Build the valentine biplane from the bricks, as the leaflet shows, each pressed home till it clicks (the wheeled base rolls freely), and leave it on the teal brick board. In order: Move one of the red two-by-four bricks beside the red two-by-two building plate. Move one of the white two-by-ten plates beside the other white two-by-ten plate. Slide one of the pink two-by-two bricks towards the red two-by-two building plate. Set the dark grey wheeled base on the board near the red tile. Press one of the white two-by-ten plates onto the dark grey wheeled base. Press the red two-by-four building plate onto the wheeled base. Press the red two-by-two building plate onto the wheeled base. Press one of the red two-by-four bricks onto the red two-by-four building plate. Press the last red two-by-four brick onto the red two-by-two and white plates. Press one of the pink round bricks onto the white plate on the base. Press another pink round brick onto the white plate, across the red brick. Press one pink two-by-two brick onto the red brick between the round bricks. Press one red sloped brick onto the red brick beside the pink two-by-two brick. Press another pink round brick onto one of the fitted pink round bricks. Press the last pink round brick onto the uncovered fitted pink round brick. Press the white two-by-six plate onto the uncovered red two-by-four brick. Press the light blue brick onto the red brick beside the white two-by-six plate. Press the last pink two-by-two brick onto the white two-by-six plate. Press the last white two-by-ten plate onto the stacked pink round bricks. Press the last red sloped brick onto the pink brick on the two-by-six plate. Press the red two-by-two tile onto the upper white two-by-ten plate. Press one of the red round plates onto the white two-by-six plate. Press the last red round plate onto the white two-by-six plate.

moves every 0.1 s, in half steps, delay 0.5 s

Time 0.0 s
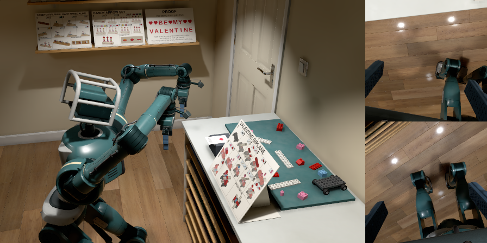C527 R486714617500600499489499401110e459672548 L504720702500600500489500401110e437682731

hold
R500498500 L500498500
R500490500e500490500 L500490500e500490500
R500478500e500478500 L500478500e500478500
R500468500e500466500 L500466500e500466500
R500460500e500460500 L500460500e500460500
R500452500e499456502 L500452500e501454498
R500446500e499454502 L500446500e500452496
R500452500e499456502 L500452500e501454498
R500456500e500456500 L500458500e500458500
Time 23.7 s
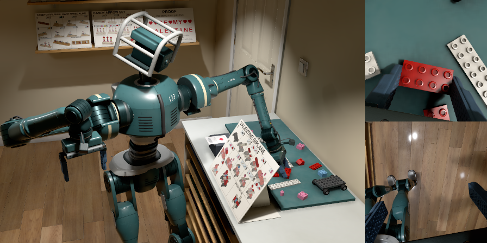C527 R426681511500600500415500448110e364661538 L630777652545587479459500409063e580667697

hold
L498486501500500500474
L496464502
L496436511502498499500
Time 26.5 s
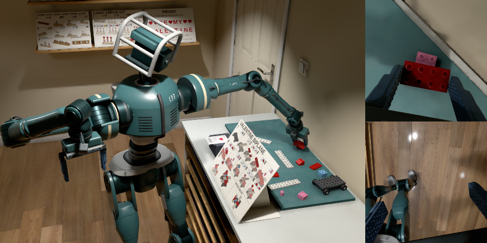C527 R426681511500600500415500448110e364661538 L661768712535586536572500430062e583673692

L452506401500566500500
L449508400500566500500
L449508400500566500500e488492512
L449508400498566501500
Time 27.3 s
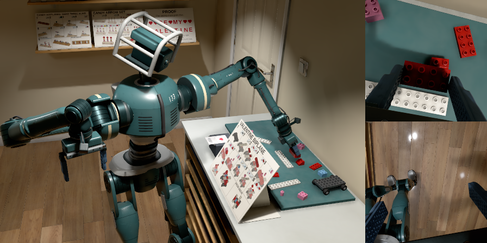C527 R426681511500600500415500448110e364661538 L644764679550586508516501401062e577658698

L479538461500518500500
L494536487500506500500
L499524498
L500512500
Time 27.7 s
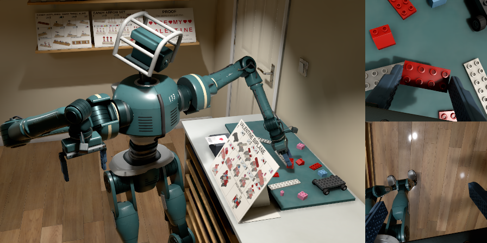C527 R426681511500600500415500448110e364661538 L633766658548587485470500405062e576658699

hold
hold
hold
hold
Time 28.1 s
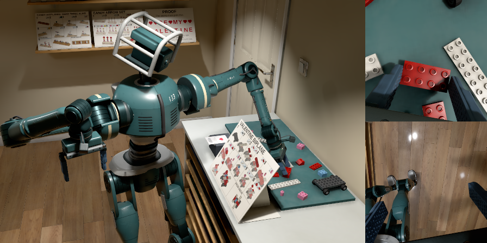C527 R426681511500600500415500448110e364661538 L630774651546587479458500409062e579664698

L501502502500500500513
hold
hold
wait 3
L498496501
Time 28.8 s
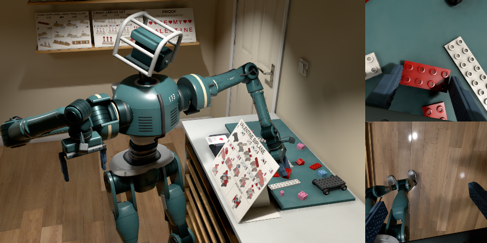C527 R426681511500600500415500448110e364661538 L630774651545587479459500409062e579665697

L495484504
L494472510500496500500
L497474517501488502500
L501482524503478505500
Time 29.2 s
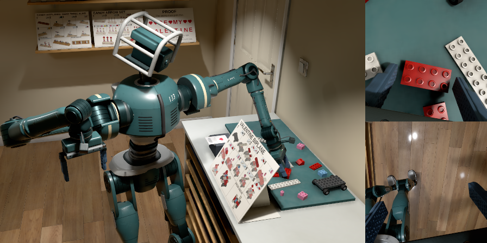C527 R426681511500600500415500448110e364661538 L630775652545587479459500409075e579665697

L505488533503464510500
L508492539502450513469
L507494541502440514500
L505496542501436515500
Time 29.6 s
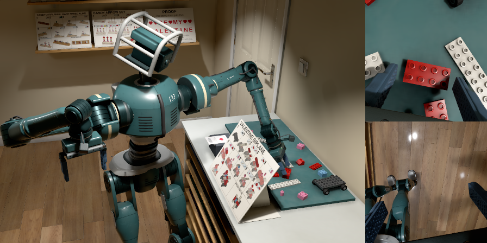C527 R426681511500600500415500448110e364661538 L629772653546587480460500409075e578662698

L504496540497432517500
L506498539495432518500
L505498538494432516500
L505500538494432514500
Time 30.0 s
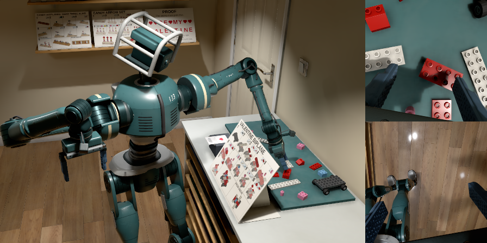C527 R426681511500600500415500448110e364661538 L630769659544590492484500401071e577659698

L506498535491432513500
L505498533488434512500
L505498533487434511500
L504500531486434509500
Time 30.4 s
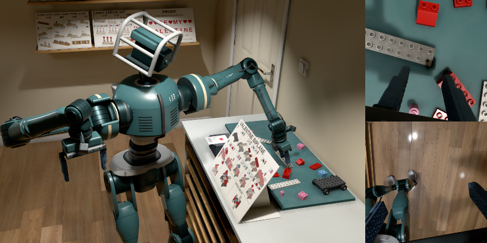C527 R426681511500600500415500448110e364661538 L631768668532594510532500405044e578660698

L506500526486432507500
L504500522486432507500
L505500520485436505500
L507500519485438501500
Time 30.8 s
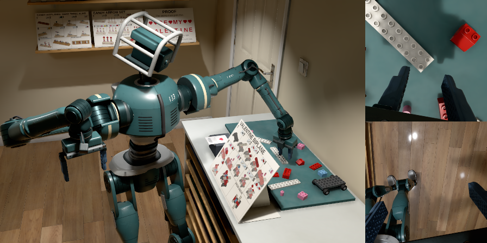C527 R426681511500600500415500448110e364661538 L632767676515597516574500433044e579662697

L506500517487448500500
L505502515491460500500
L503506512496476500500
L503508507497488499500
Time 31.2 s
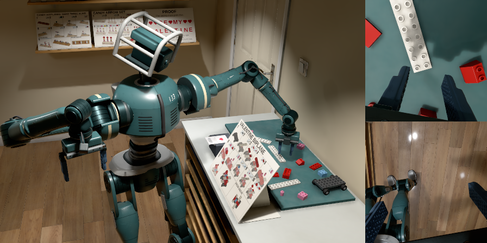C527 R426681511500600500415500448110e364661538 L633767681503599510597500476044e579663697

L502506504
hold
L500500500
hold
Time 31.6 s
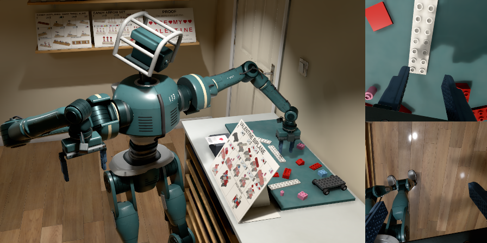C527 R426681511500600500415500448110e364661538 L634767685500600501599500515044e579663697

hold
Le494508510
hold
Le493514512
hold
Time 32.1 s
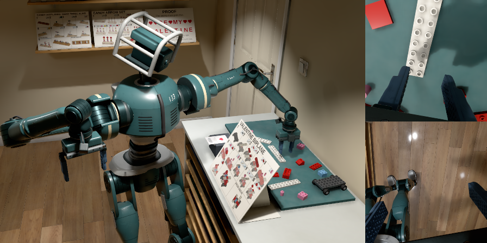C527 R426681511500600500415500448110e364661538 L635769686500600500598500521044e579664697

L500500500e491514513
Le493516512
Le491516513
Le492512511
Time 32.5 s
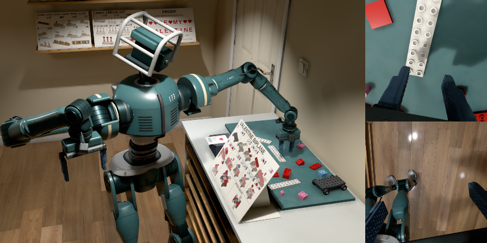C527 R426681511500600500415500448110e364661538 L635768686500600500598500520044e578665698

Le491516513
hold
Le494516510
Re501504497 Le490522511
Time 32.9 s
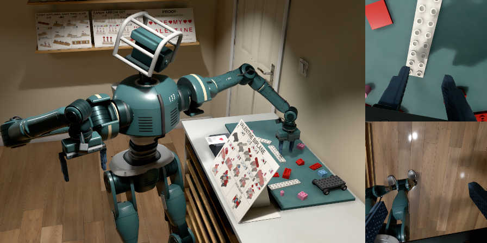C527 R426681511500600500415500448110e364661538 L635769686500600500598500520044e577668701

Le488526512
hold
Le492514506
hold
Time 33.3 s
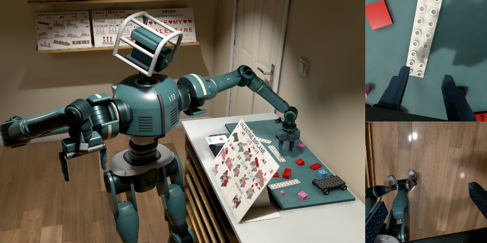C527 R426681511500600500415500448110e364661538 L635768686500600500598500520044e575671703

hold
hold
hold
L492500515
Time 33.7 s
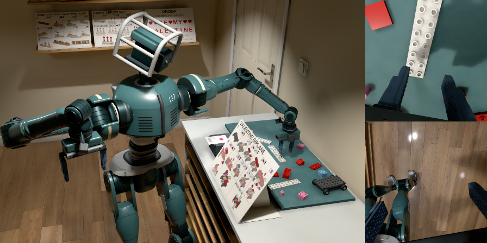C527 R426681511500600500415500448110e364662537 L635769686500600500598500520044e573675705

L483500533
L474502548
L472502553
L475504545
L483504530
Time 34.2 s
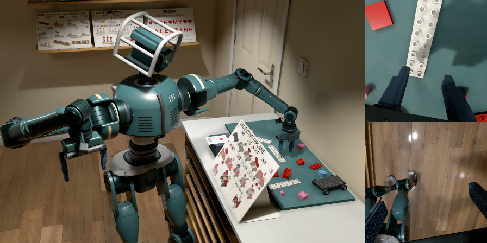C527 R426681511500600500415500448110e364661537 L635768686500600500598500520044e572676706

L492502515
hold
hold
L500500500
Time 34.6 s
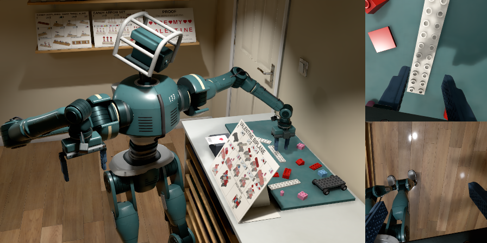C527 R426681511500600500415500448110e364661537 L630769695500600500598500520044e567675710

L500504500
L500520500
L502536499
L502536499
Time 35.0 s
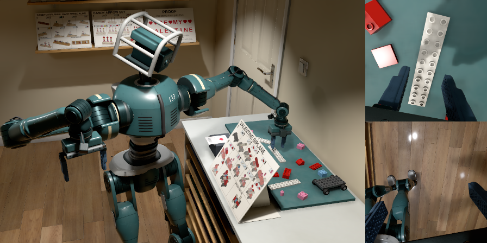C527 R426681511500600500415500448110e364661537 L628769699500600500598500520044e565675712

L500528500
L500516500
L500508500
L500504500
hold
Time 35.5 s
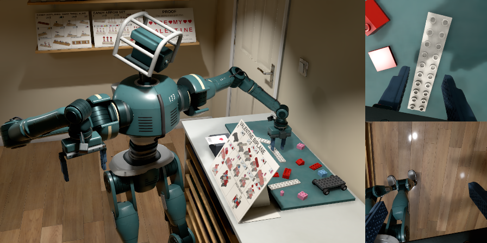C527 R426681511500600500415500448110e364661537 L628773699500600500598500520044e567676711

hold
L500500500500500500470
hold
hold
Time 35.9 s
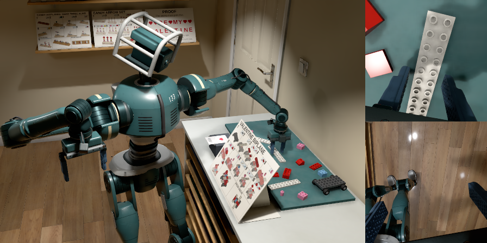C527 R426681511500600500415500448110e364661537 L628777699500600500598500520044e569677709

hold
hold
hold
hold
hold
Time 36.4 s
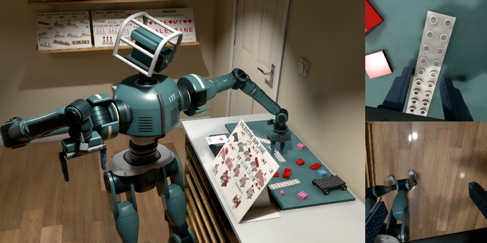C527 R426681511500600500415500448110e364661537 L628777699500600500598500520034e569677709

L500478500
L500452500
L498424501
L499408498e465482528
L507402483
L516408464
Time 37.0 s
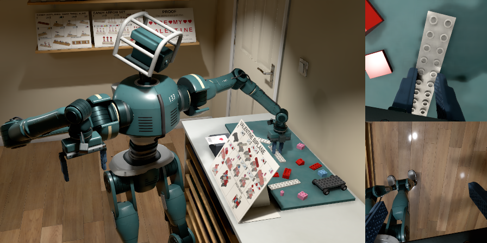C527 R426681511500600500415500448110e364661537 L628777699500600500598500520025e569677709

L525436437
L534466415
L539492401
L542506398
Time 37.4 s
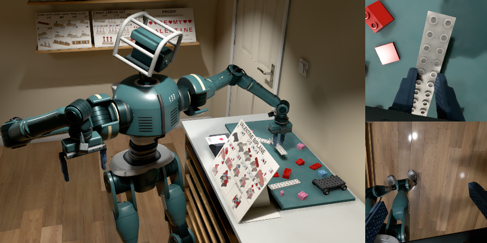C527 R426681511500600500415500448110e364661537 L628763699500600500598500520025e563673714

L541514400
L541516400
L541520405
L538530408
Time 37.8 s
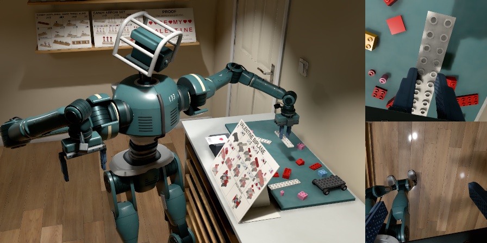C527 R426681511500600500415500448110e364661537 L633749687500600500598500520025e566671712

L531554423
L524574439
L515584466
L507580488
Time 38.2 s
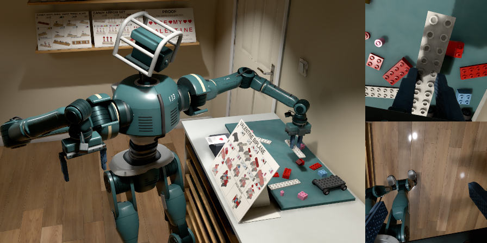C527 R426681511500600500415500448110e364661537 L641751666500600500598500521025e578673699

L502564499
L500546500
L498530501
L499516503e504500489
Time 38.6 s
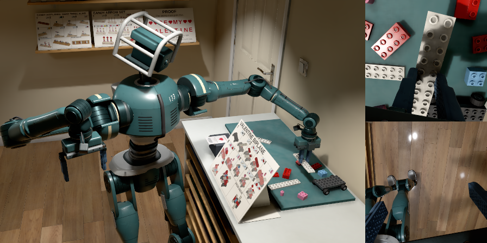C527 R426681511500600500415500448110e364661537 L648762649500600500598500521025e588677682

hold
hold
hold
hold
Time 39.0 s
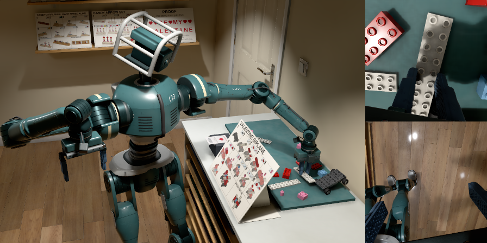C527 R425681511500600500415500448110e364661537 L649775647500600499598500520025e591682675

L502500499500500500514
hold
hold
hold
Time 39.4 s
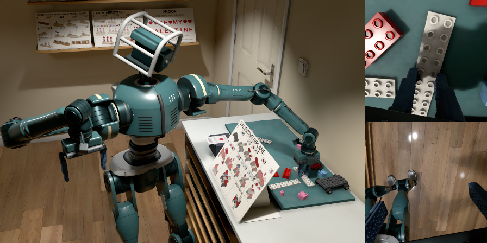C527 R426681511500600500415500448110e364661537 L649777648500600500598500520025e591682673

L500490504
L501472515
L505462542504510500511
L511468577512524503500
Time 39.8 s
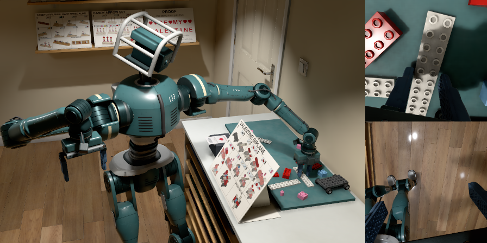C527 R426681511500600500415500448110e364661537 L649777648500600500598500520038e591682673

L515480604521538501500
L516490617527548500500
L518492620530554497500
L521492621530556494500
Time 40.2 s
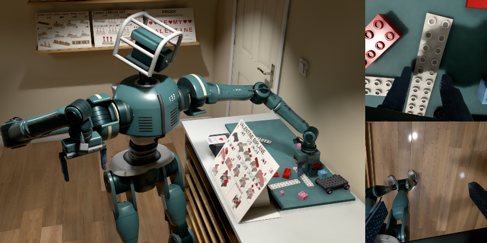C527 R426681511500600500415500448110e364661537 L649775649500600500598500520039e591680675

L522494618530556492500
L523494616529554491500
L523494611527554487500
L523494602523552484500
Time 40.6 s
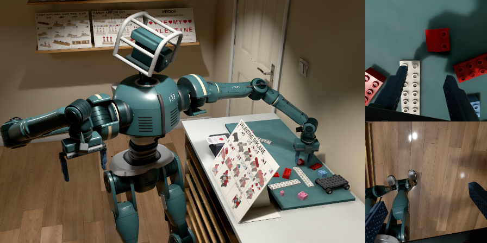C527 R426681511500600500415500448110e364661537 L652770668501599513600499495050e589679681

L519498580517540485500
L513506554511524490500
L507508528505512496500
L503504510
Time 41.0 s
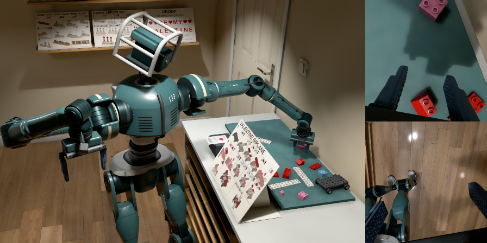C527 R426681511500600500415500448110e364661537 L657768694515594531590500456050e585677688

L501500502
hold
hold
L505516506500504500500
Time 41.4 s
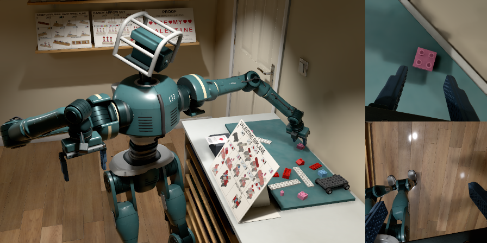C527 R426681511500600500415500448110e364661537 L660768711534587536573500431050e582674694

L510530511500508500500
L513534514500508500500
L512530512
L511522510
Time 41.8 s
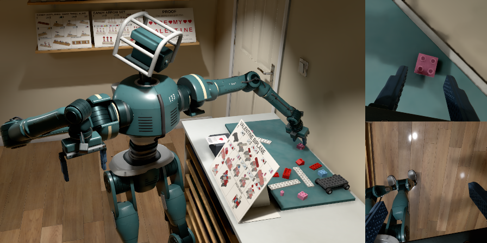C527 R426681511500600500415500448110e364661537 L661768712535587536571500430050e582675694

L508516507
L504510505
L503506501
hold
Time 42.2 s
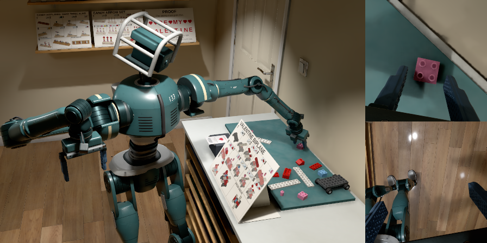C527 R426681511500600500415500448110e364661537 L663774715536587534568500427050e585678689

L500500500
hold
L500500500500500500471
hold
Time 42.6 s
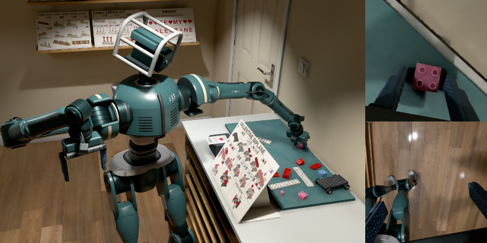C527 R426681511500600500415500448110e364661537 L664777716536587534568500427050e587682685

hold
hold
hold
hold
hold
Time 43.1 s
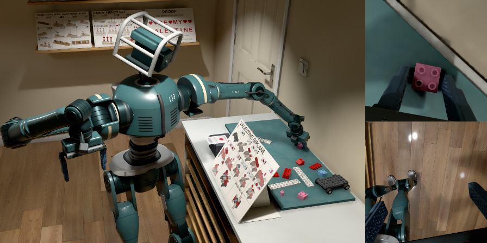C527 R426681511500600500415500448110e364661537 L664777716537587534568500427040e587683684

hold
L487492486
L472486469500502500500
L455486448500506500500
L445492433500508500500
L441496420500510500500
L437498415500512500500
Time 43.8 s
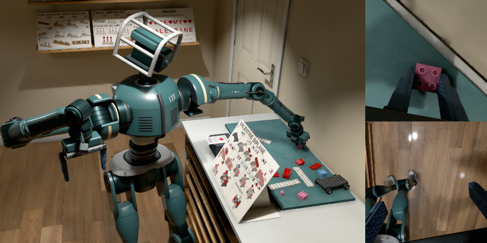C527 R426681511500600500415500448110e364661537 L664777716537587534568500427031e587683684

L433500412502514499500
L430500411502514499500
L432502415500512500500
L438504423499512503500
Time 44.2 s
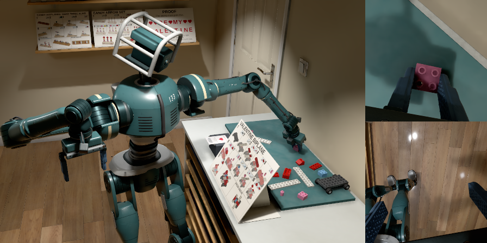C527 R426681511500600500415500448110e364661537 L656775706538587533566500425031e582675694

L453508440499510503500
L470512461500506500500
L484514481
L494512492
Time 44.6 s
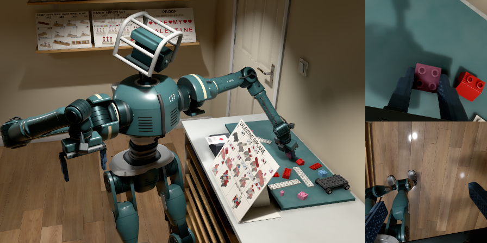C527 R426681511500600500415500448110e364661537 L642775687541586529558500419031e578671699

hold
hold
hold
hold
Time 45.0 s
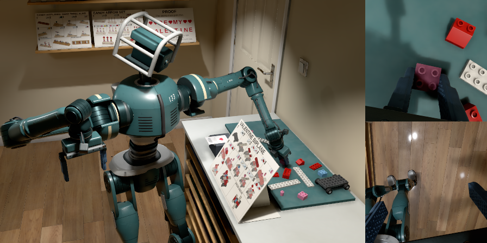C527 R426681511500600500415500448110e364661537 L632776675543586526553500415031e578671699

L501500502
L500500504
hold
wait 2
L500500500500500500513
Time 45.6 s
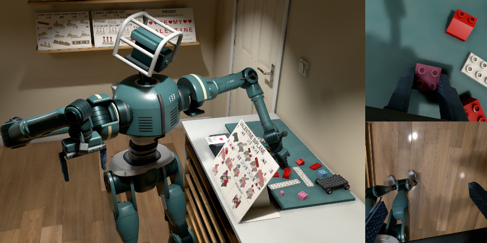C527 R426681511500600500415500448110e364661537 L631777673543586526552500415031e579672698

hold
hold
hold
L499494498500500500538
L496474497
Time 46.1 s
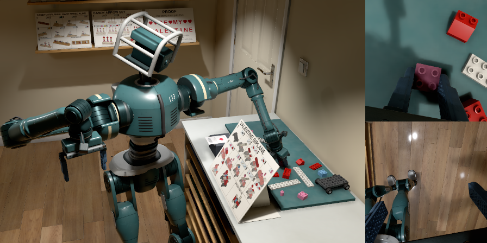C527 R426681511500600500415500448110e364661537 L631777674543586526552500415031e579672698

L497448493
L499422485
L510416471501502502500
L532434447499506503500
